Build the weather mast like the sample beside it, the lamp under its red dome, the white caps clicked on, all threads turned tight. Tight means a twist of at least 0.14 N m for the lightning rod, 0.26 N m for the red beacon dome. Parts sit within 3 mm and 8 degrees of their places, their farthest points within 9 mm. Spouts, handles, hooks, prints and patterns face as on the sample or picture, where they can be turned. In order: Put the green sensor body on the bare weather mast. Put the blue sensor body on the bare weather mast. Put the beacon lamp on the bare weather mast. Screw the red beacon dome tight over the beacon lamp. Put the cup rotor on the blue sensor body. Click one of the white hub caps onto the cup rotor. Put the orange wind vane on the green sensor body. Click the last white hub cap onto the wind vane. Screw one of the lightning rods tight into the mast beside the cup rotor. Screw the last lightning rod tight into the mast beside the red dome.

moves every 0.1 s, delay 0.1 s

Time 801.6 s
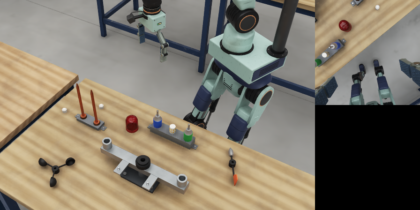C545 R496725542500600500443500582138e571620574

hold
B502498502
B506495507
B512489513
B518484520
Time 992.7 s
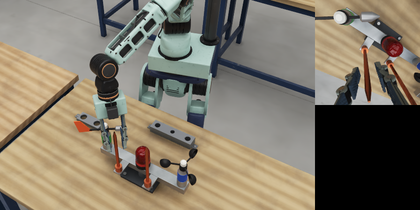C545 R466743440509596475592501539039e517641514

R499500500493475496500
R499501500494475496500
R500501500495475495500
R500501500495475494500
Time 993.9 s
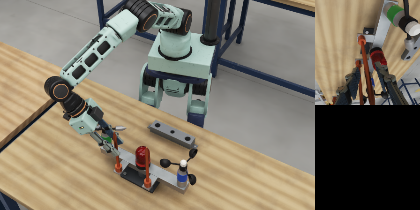C545 R465746439556583497506500600039e484666502

R500519499500480494500
R500526499500488496500
R500531500500495498500
R500532500
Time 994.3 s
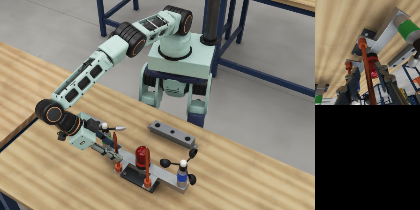C545 R465756439561578511482500598039e477684498

R500532500
R500530499500501500500
R500526500
R500518499
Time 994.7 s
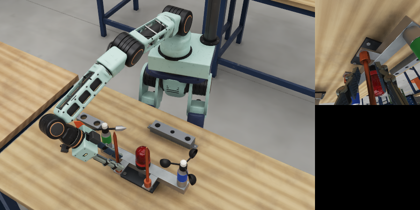C545 R465770439562578511482500598039e476691497

R500510500
hold
hold
hold
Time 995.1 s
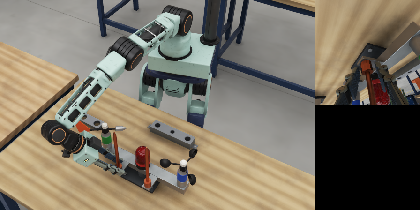C545 R465774439562578511482500598039e476693497

R500500500500500500461
hold
hold
hold
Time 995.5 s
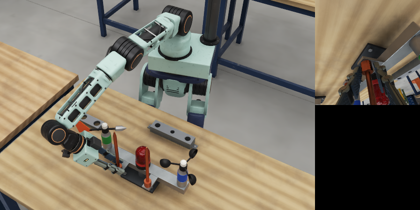C545 R465774439562578511482500598026e476693497

hold
hold
hold
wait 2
R500500500500503500500
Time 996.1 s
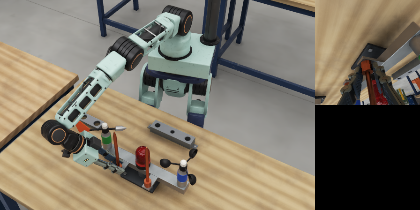C545 R465774439562578511482500598026e476693497

R500500500500505500500e505491499
R500500500500505500500
R500500499500504500500
R500500499500503500500
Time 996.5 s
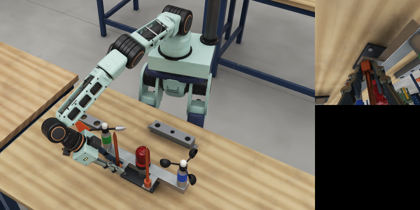C545 R465774439563578507488501599026e477689497

hold
hold
R500500500501503500500
R501500500501506500500
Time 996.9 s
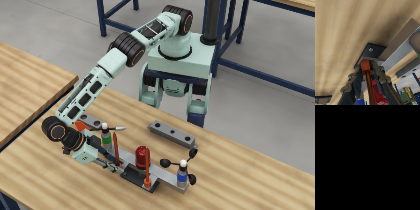C545 R465774439563578506490500599025e477688497

R501500500500506500500
R501500499500504500500
R500500499500503500500
hold
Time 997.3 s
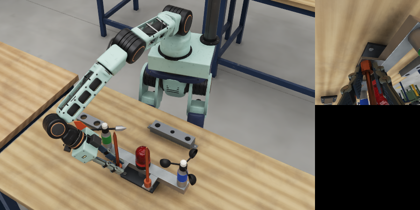C545 R465774440563578502497500600025e478685497

hold
R501500499500503500500
R501500500500506500500
R501500500500506500500
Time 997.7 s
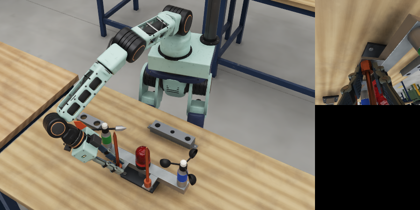C545 R465774440563578499501500600025e478683498

R500500499500504500500
R500500499500503500500
R500500499500503500500
hold
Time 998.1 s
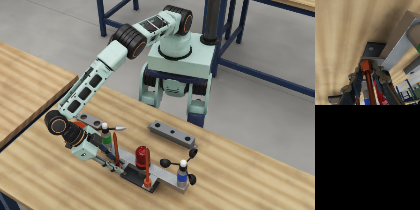C545 R465774440563578496506500600025e479681498

hold
R500500499500501500513
hold
hold
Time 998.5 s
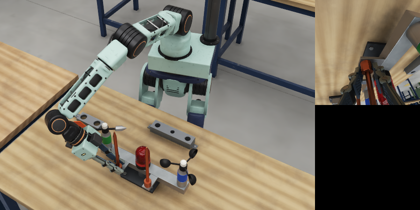C545 R465774439563578496506500600030e479681498

hold
hold
hold
R500497500
R500492501
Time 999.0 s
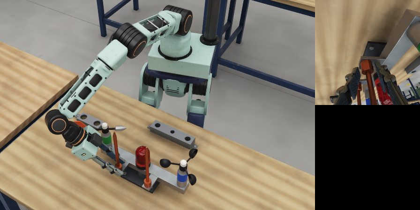C545 R465774439563578495507500600039e479680498

R500483501
R500472500
R500464500
R500458500
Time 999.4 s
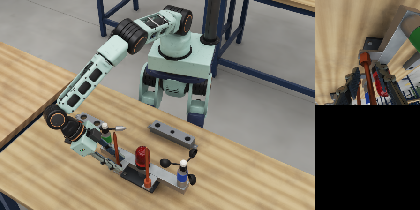C545 R465764439562578495507500600039e480674500

R500456501
R500457501500500501500
R500463500501500505500
R502472500501500511500
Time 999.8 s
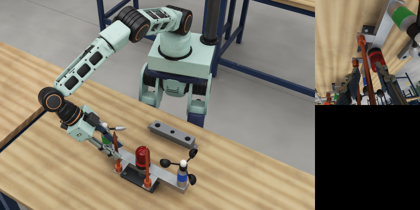C545 R465745440561579495507500600039e483664504

R502479500501500516500
R502480501501500517500
R501481501502500517500
R500481500502500517500
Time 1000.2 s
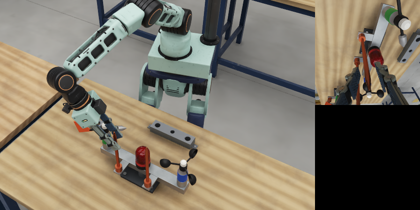C545 R466735440541591496508501600039e496652507

R501480500501499517500e533482506
R501480500501499517500
R501481500502500517500
R500484500502500515500
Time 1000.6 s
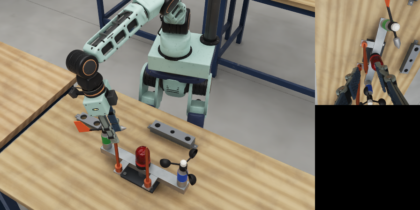C545 R466726439516599498507501600039e510644510

R500487500501500512500
R500491500500500508500
R501496500500500504500
R500499500
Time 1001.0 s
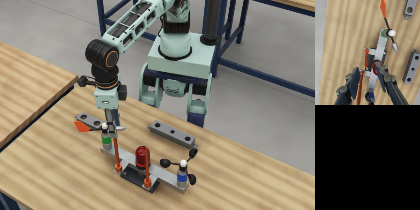C545 R466721439501600499507501600039e516641513

hold
hold
R500495501500500500521
R501489502
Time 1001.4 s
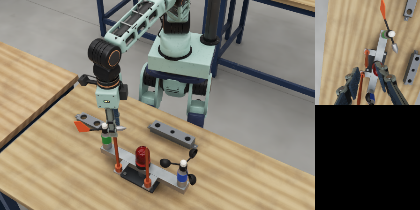C545 R466721440500600499507501600039e516641513

R506479510
R512471519
R519473531
R524480540501500500500
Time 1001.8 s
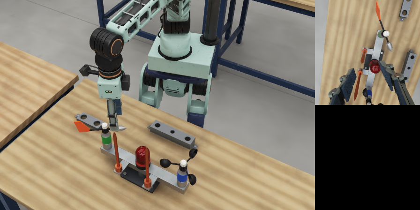C545 R470711445500600499507501600060e520634522

R525488542
R523494537
R516498527
R510500517
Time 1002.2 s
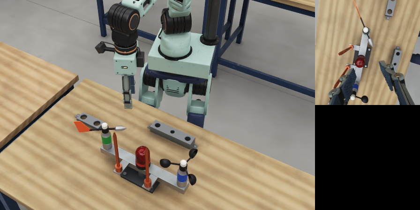C545 R480706462500600499507501600060e523624541

R504501507
hold
R500500500
hold
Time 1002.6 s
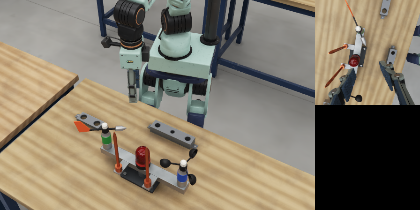C545 R482706465500600500507500600060e523623543

hold
hold
hold
hold
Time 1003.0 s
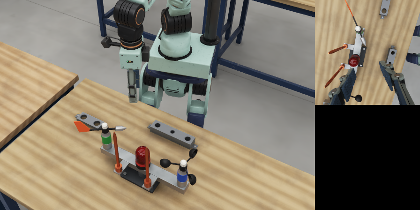C545 R482706465500600500507500600060e523623543

hold
hold
hold
hold
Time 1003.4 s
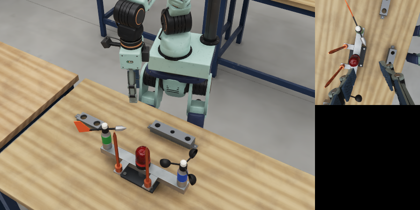C545 R482706465500600500507500600060e523623543

done
